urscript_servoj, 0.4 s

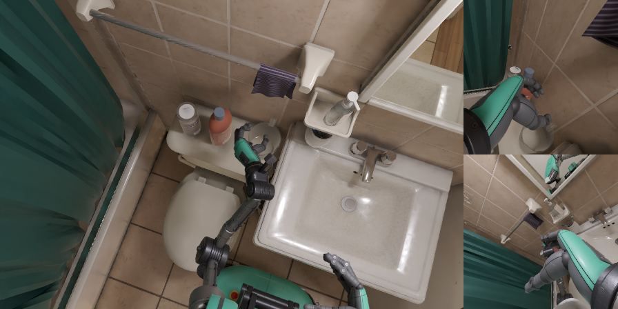R joints 109 39 -31 141 -105 84 -28, 289 26 1323, 13 99 -10, 98 -14 -14, 96, tips 15 -12 123, 21 106 124, 4 106 125, -13 107 122, -28 104 102. L joints 45 13 -11 111 -19 -90 100, 654 273 1025, 82 -16 -55, -19 -98 1, 47, tips 15 -16 124, 24 -78 125, 6 -77 125, -10 -40 66, -21 -39 60. Torso joints 191. Camera 301 235 2189, 22 7 -97, 33 -94 0
servoj([1.9042, 0.6757, -0.5366, 2.4591, -1.8348, 1.4610, -0.4820]) # right
rq_move(0) # right
set_thumb([0.015, -0.012, 0.123]) # right
set_index([0.021, 0.106, 0.124]) # right
set_middle([0.004, 0.106, 0.125]) # right
set_ring([-0.013, 0.107, 0.122]) # right
set_little([-0.028, 0.104, 0.102]) # right
servoj([0.7937, 0.2271, -0.1871, 1.9302, -0.3393, -1.5777, 1.7388]) # left
rq_move(131) # left
set_thumb([0.015, -0.016, 0.124]) # left
set_index([0.024, -0.078, 0.125]) # left
set_middle([0.006, -0.077, 0.125]) # left
set_ring([-0.010, -0.040, 0.066]) # left
set_little([-0.021, -0.039, 0.060]) # left
set_torso([0.191])

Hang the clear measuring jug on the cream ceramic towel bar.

servoj([1.9025, 0.6764, -0.5359, 2.4591, -1.8346, 1.4599, -0.4836]) # right
servoj([0.9464, 0.2170, -0.3090, 1.5564, -0.2398, -1.5549, 1.8375]) # left
set_middle([0.007, -0.077, 0.125]) # left
